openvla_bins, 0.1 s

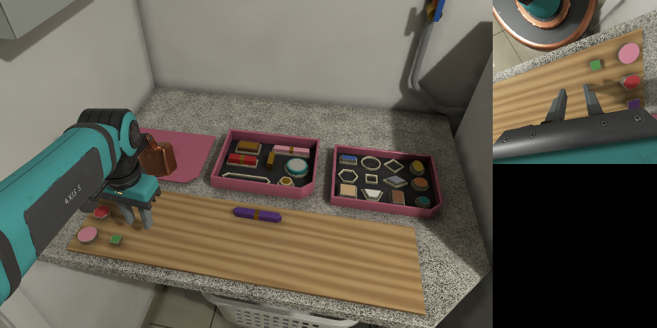R -220 114 784, 3 73 68, -95 -19 26, 32. Camera 678, -2 -74 -68

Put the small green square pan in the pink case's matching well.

119 132 128 128 128 128 73
